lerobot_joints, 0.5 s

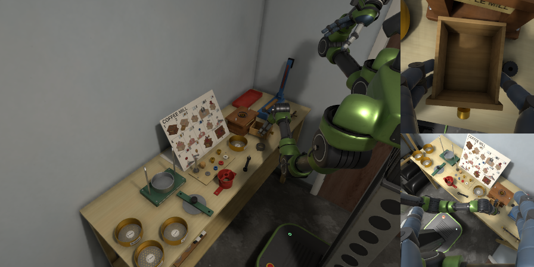R joints 46 92 128 -31 95 -34, 278 -210 1456, 52 44 -73, 70 -71 8, 126, tips 0 -75 146, 12 74 147, -12 74 147. L joints -52 30 79 4 -65 141, 522 -278 857, 39 6 -92, 13 -99 -1, 82, tips 0 50 145, 12 -50 147, -12 -50 147. Torso joints 549. Base. Camera 47 875 1765, 51 -59 -62, -76 -65 -1
{"right_j1.pos": 45.8, "right_j2.pos": 91.7, "right_j3.pos": 128.1, "right_j4.pos": -30.8, "right_j5.pos": 95.1, "right_j6.pos": -34.1, "right_grip.pos": 100, "right_thumb_x.pos": 0.0, "right_thumb_y.pos": -74.8, "right_thumb_z.pos": 145.6, "right_index_x.pos": 11.5, "right_index_y.pos": 73.6, "right_index_z.pos": 146.7, "right_middle_x.pos": -11.5, "right_middle_y.pos": 73.6, "right_middle_z.pos": 146.7, "left_j1.pos": -51.9, "left_j2.pos": 30.3, "left_j3.pos": 79.1, "left_j4.pos": 4.0, "left_j5.pos": -64.5, "left_j6.pos": 140.7, "left_grip.pos": 65, "left_thumb_x.pos": 0.0, "left_thumb_y.pos": 49.8, "left_thumb_z.pos": 145.0, "left_index_x.pos": 11.5, "left_index_y.pos": -49.5, "left_index_z.pos": 146.5, "left_middle_x.pos": -11.5, "left_middle_y.pos": -49.5, "left_middle_z.pos": 146.5, "t1.pos": 548.9, "forward.pos": 0.0, "left.pos": 0.0, "turn_left.pos": 0.0}

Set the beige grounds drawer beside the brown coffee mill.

{"right_j1.pos": 45.8, "right_j2.pos": 91.6, "right_j3.pos": 128.1, "right_j4.pos": -30.8, "right_j5.pos": 95.0, "right_j6.pos": -34.1, "right_grip.pos": 100, "right_thumb_x.pos": 0.0, "right_thumb_y.pos": -74.8, "right_thumb_z.pos": 145.6, "right_index_x.pos": 11.5, "right_index_y.pos": 73.6, "right_index_z.pos": 146.8, "right_middle_x.pos": -11.5, "right_middle_y.pos": 73.6, "right_middle_z.pos": 146.8, "left_j1.pos": -51.5, "left_j2.pos": 30.9, "left_j3.pos": 77.7, "left_j4.pos": 4.5, "left_j5.pos": -63.8, "left_j6.pos": 140.0, "left_grip.pos": 53, "left_thumb_x.pos": 0.0, "left_thumb_y.pos": 29.2, "left_thumb_z.pos": 144.0, "left_index_x.pos": 11.5, "left_index_y.pos": -32.0, "left_index_z.pos": 145.5, "left_middle_x.pos": -11.5, "left_middle_y.pos": -32.0, "left_middle_z.pos": 145.5, "t1.pos": 549.0, "forward.pos": -0.1, "left.pos": -0.1, "turn_left.pos": 0.0}
